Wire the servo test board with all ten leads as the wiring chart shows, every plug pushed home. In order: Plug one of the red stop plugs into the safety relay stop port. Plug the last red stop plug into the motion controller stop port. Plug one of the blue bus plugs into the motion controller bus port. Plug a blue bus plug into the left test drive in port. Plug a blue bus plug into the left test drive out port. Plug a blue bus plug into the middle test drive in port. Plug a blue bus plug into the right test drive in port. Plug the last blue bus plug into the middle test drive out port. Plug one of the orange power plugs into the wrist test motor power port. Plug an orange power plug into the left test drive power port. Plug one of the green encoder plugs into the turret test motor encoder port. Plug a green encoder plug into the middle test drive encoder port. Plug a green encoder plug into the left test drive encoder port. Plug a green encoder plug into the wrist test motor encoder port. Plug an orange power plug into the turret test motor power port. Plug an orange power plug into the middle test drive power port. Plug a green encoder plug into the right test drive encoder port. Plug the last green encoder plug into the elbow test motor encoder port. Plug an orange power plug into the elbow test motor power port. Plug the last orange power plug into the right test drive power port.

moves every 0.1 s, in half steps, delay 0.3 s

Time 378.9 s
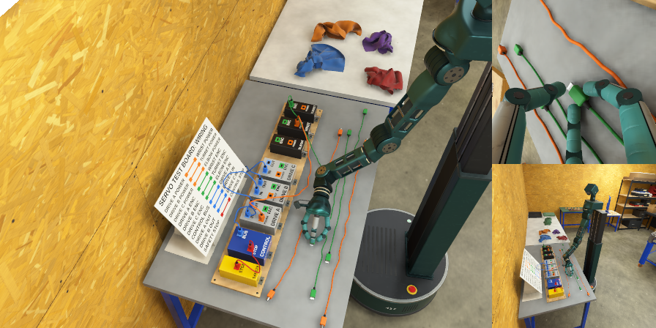C551 R544885466481570432519571568026t500480653i519511652m481511652e608815525

Rt500516492i480489489m519489489
Rt500513494i481489489m519489489
Rt500503499i486492493m514492493
Rt500501500i483490490m517490490
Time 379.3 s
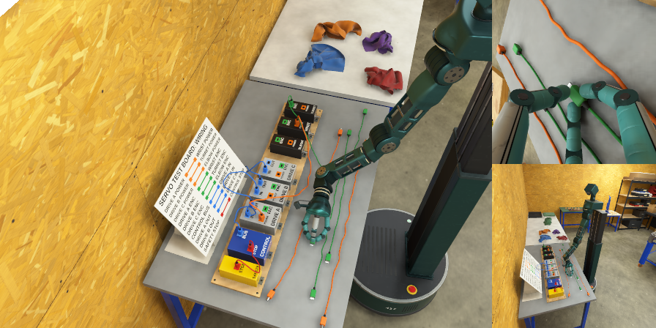C551 R544886466481570432519571568014t500488649i515508651m485509651e607814525

Rm518490490
Rt500501499i482490489
hold
Rm518490489
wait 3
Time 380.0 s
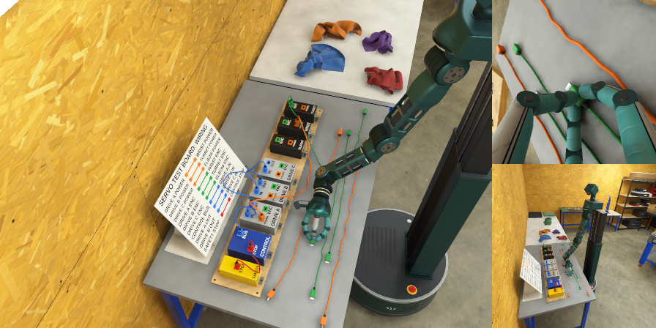C551 R544886466481571432519571568008t500497645i514508651m486508651e607814525

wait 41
R500498500
R499490502
R500478506
R503466509
R507460512
R505458512
R503464509
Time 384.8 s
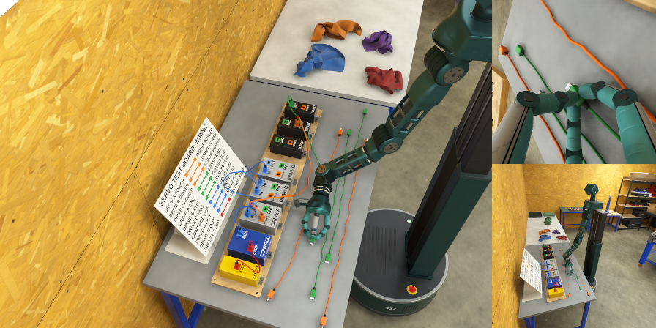C551 R544883467481571432519571568008t500497645i514508651m486508651e610815526

R502474507
R501486504
hold
hold
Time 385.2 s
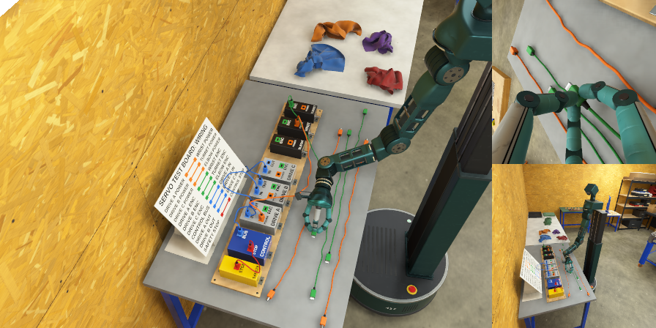C551 R545875469481571432519571568008t500497645i514508651m486508651e617818528

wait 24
R497490503505494504500
R494482506512490508500
R488468513521482515500
R487456517528476519500
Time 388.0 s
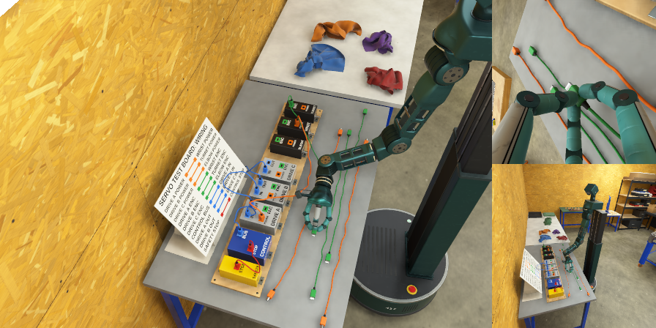C551 R545874470481571432519571568008t500497645i514508651m486508651e619818528

R481444521537472522500
R480438523542470521500
R478432525546470520500
R480432525549472519500
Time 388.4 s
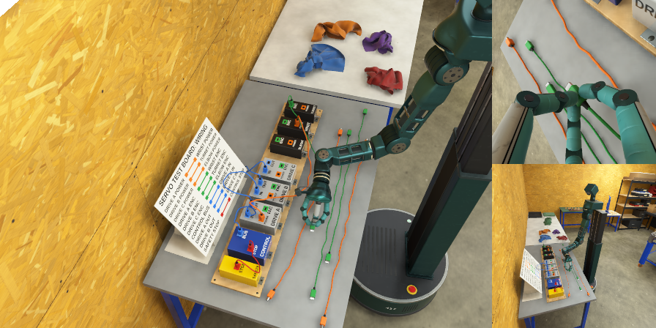C551 R542868472481578440503562579008t500497645i514508651m486508651e618818528

R478428525550474520500
R477428527550478520500
R477428528549480523500
R476432530549482525500
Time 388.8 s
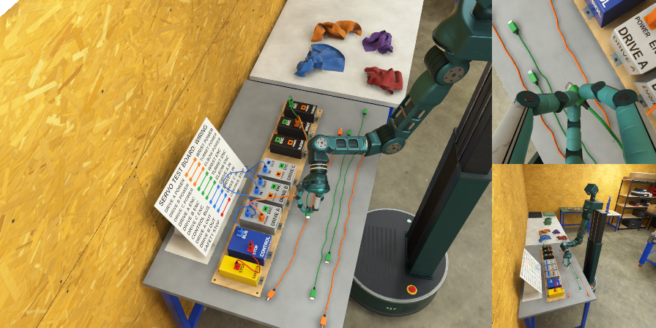C551 R538854478478590463477532592008t500497645i514508651m486508651e611816526

R472446531548482529500
R469464532545480530500
R464486535544474528500
R461506538544468522500
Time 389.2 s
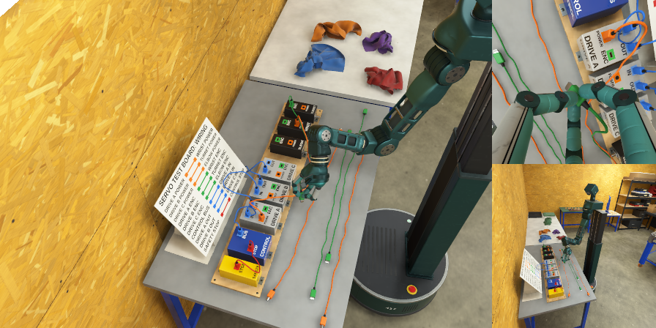C551 R533839485465593493461492592008t500497645i514508651m486508651e604812521

R459524538543464515500
R460532536543462511500
R461534532541462508500
R463534533541462504500
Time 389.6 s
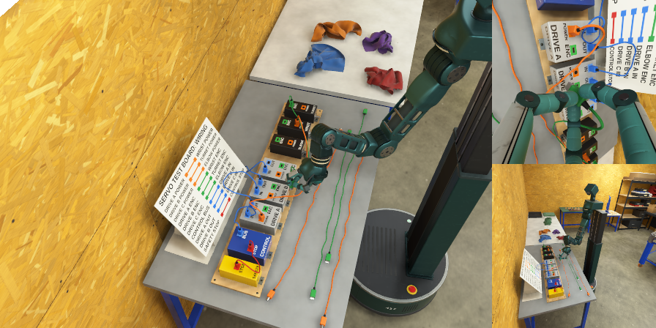C551 R524835493446583513451456575008t500497645i514508651m486508651e602811518

R471536533535466500500
R477538535527474500500
R484540539516484501500
R490544541508492500500
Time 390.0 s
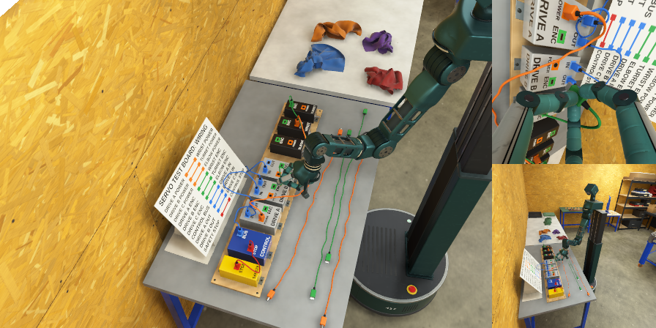C551 R516842501436574520437434542008t500497645i514508651m486508651e600810517

R494544540
R496540534
R498534529500500500500
R498530520
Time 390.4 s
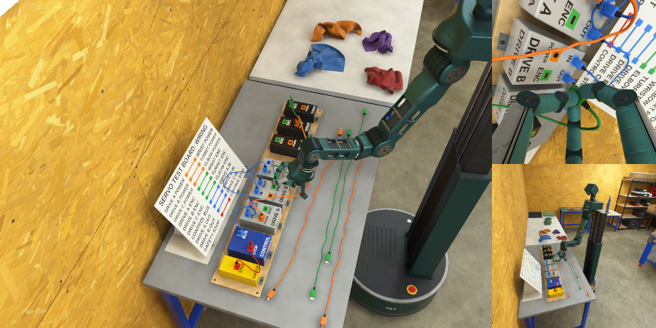C551 R511851509433571522433429523008t500497645i514508651m486508651e600811519

R500520515
R500512508
hold
hold
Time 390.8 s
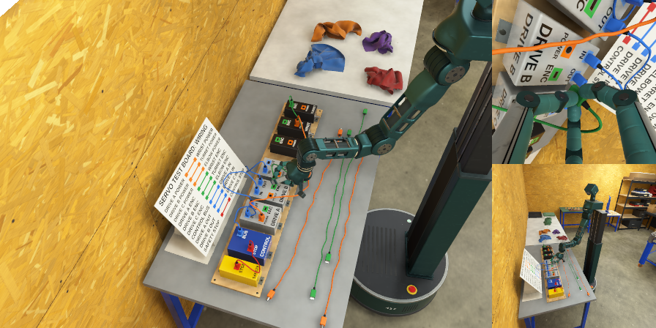C551 R511858515433571522433429523008t500497645i514508651m486508651e602811522

R500500500
hold
hold
hold
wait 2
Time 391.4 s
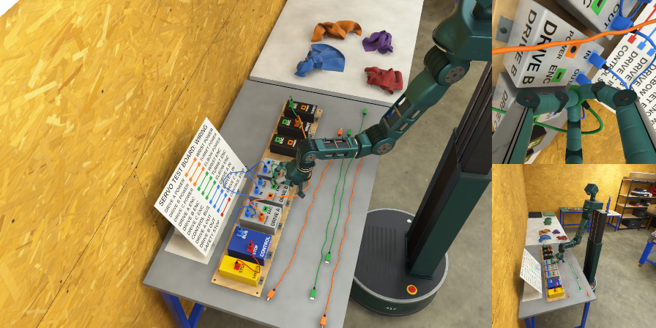C551 R511860516433571522433429523008t500497645i514508651m486508651e602812522

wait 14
R500502500
R500506500
R501514498502500501500
R502518499
R502518499502502501500
R501516498
R501514498
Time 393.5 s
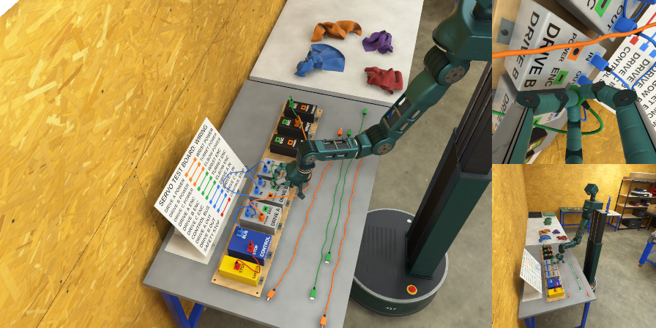C551 R511862516433571522433429522008t500497645i514508651m486508651e602812522

R500512500
R500510500
R500506500
hold
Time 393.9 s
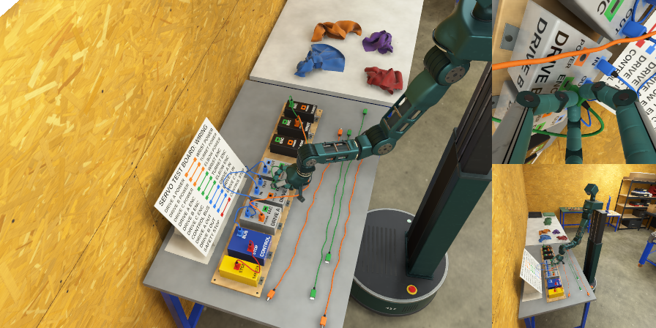C551 R511866516433570523433429522008t500497645i514508651m486508651e602812522

hold
hold
hold
hold
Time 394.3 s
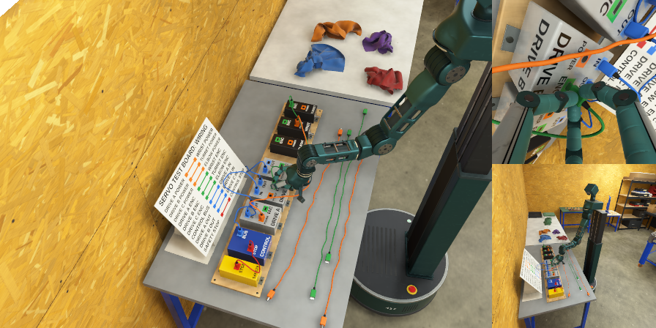C551 R511866516432570523434429522008t500497645i514508651m486508650e602812521

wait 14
R499506502
R499508502498500499500t500506496i474485482m526485482
R500510500496500499500t500508495i472484479m528484480
R502516501t500507495i471483478m529484479
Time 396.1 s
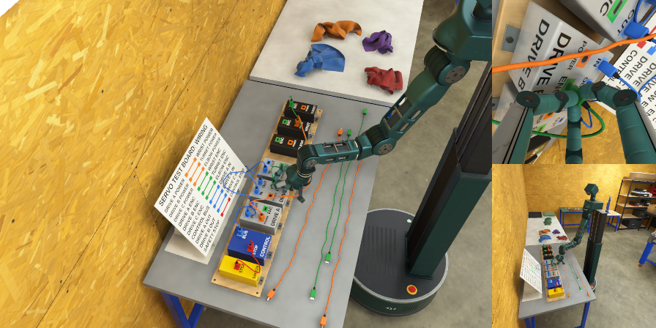C551 R511866516432570523434429522008t500497645i514508651m486508650e602812522

R501520502t500504497
R499522502t500503498m529483478
R499524502
R499524502t500502499
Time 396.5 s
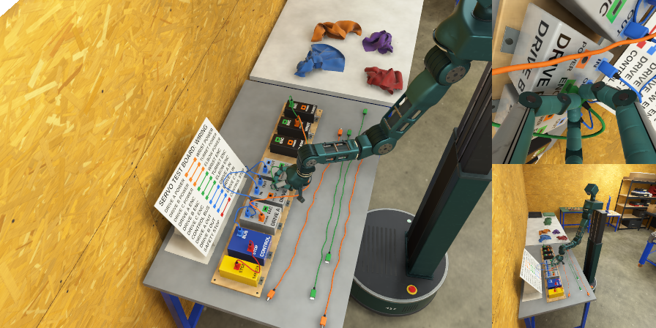C551 R511867516432570522434429523006t500501642i514508650m486508650e602812522

hold
hold
R500508500t500501500i484491491m516491491
R500500500t500500499i499500500m501500500
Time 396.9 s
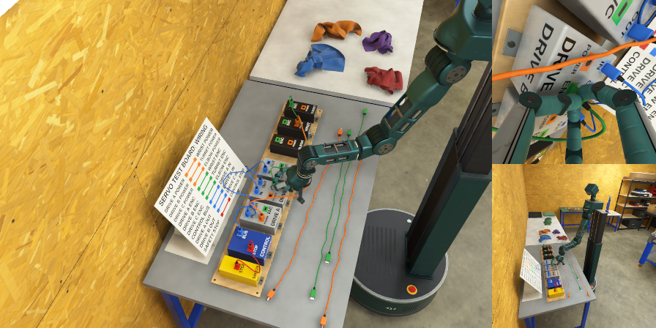C551 R511868516432570522434428523006t500502641i514508650m486508650e602812522

R500500500t500499500i501500500m499500500
Rt500498500i501500500m499500500
Rt500497501i501501500m499500500
R500498500t500497501i502501500m499501500
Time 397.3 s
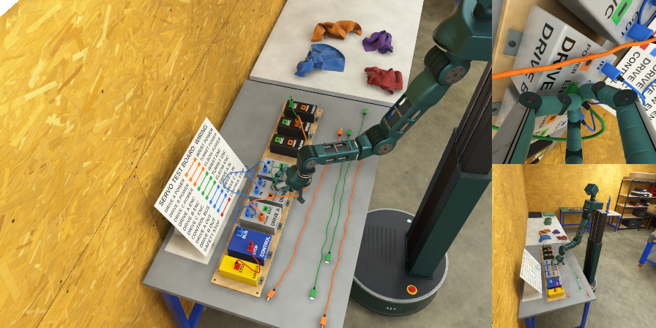C551 R511868516433570522434429523008t500502641i515509651m485509651e602812522

R502494499t500496500i503502499m497502499
R505488497t500497500
R512480495t500493503i501501500m498501500
R518470495t500488507i501501501m499501501
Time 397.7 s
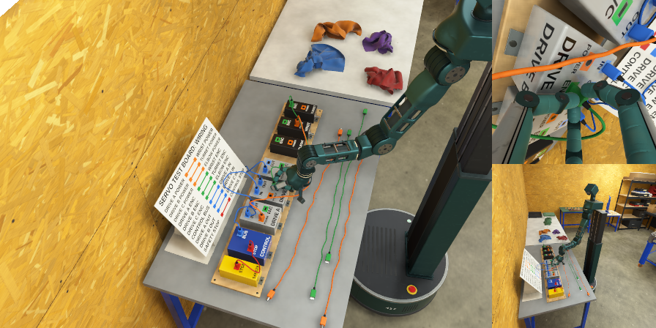C551 R511868516433571522433429523011t500498642i517510651m483510651e602812522

R521466494t500485508i501501502m499501502
R521468494t500488506i502501502
R514476496t500492503
R509486499t500495502
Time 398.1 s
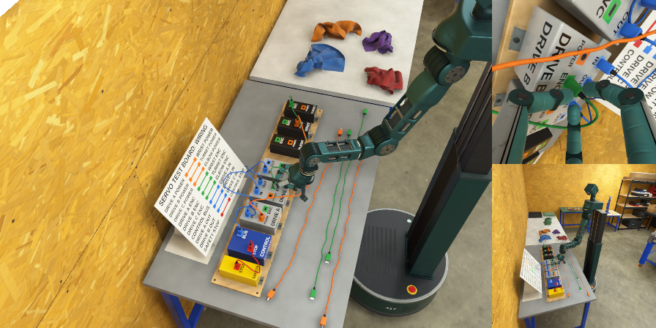C551 R514863515433571522433429523022t500488647i519511651m480511651e604813522

R504494499m499500500
hold
hold
R504494495493502502500
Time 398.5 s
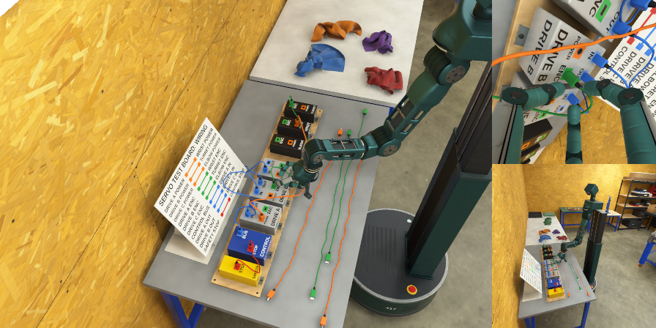C551 R517858514433571522433429524031t500477652i521512653m480512652e607814522

R510490488485504502500
R517486480475508501500
R523482473464512502500
R527486466454516501500
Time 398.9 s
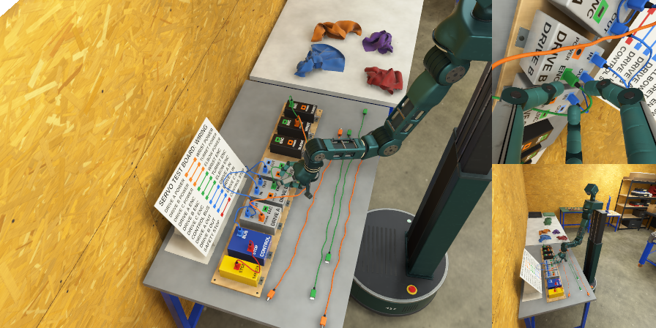C551 R517857513432571520434430526032t500476652i521512653m479512652e607814522

R530490463448520499500
R528498464447522496500
R523506465447522494500
R521512467448522492500
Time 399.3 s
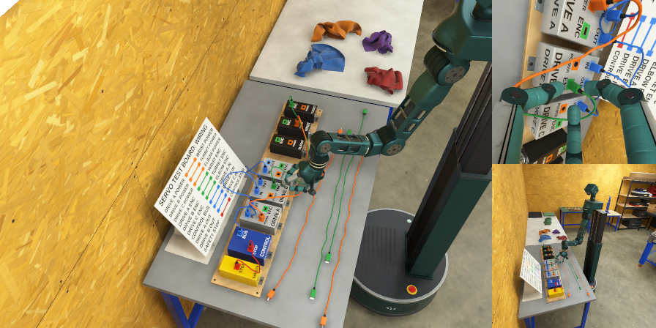C551 R522855507434575506438441551032t500476652i521512653m479512652e612816524

R520516468449522491500
R519516470451524489500
R518518470452526487500
R518520470452526485500
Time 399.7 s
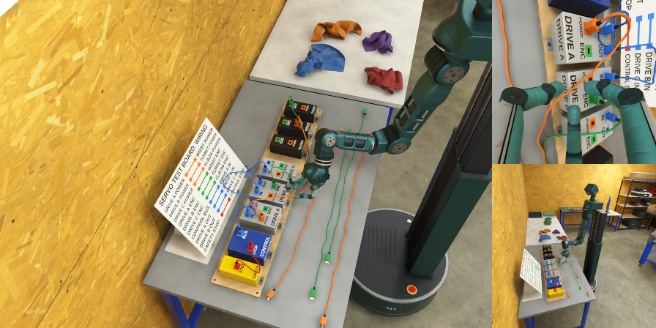C551 R528856499437577488447469579032t500476652i521512653m479512652e618818527

R518520470453526483500
R519520472453526482500
R517518472456526480500
R517520472456528478500
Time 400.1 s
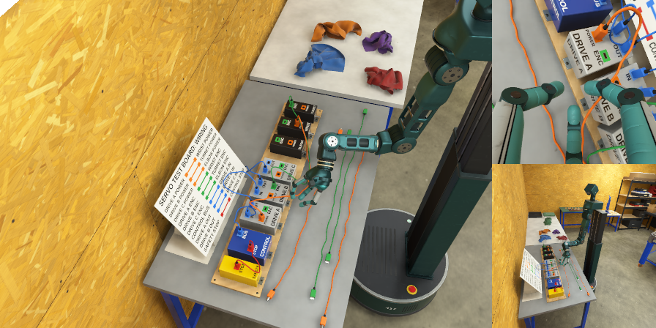C551 R532860492442577472462505593032t500476652i521512653m479512652e624820529

R517520472456526478500
R516518474461524478500
R515514477467520479500
R509510484476514484500
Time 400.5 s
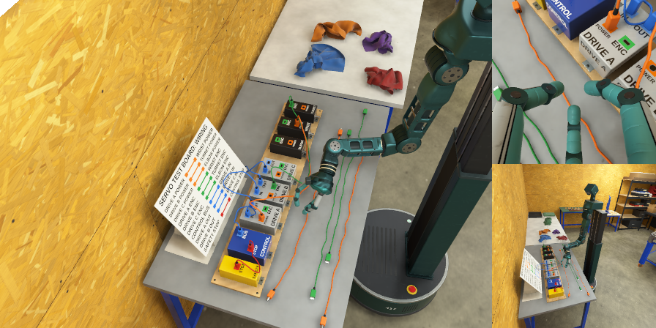C551 R535864485447574459485540591032t500476652i521512653m479512652e628820530

R507508490484510491500
R504504495493506496500
hold
hold
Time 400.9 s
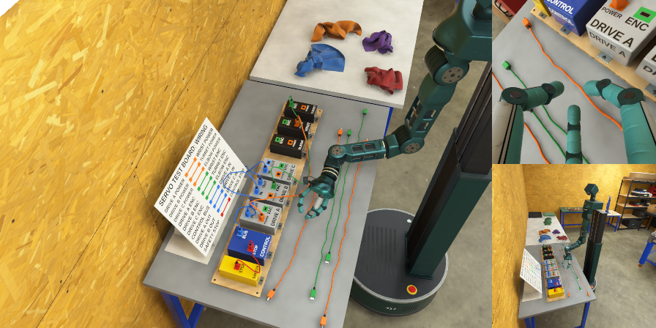C551 R538866481451571450504559580032t500476652i521512653m479512652e631821530

B500500501
B504500509
B511500524
B519501541
R494502498 B525501554
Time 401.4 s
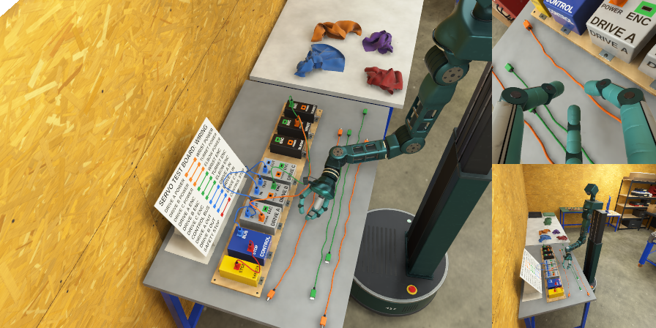C551 R539867480451571449506561579032t500476652i521512653m479512652e632821530

B529502562
R497502497 B531502566
R501500498500498500500 B531502566
R502500499 B528501560
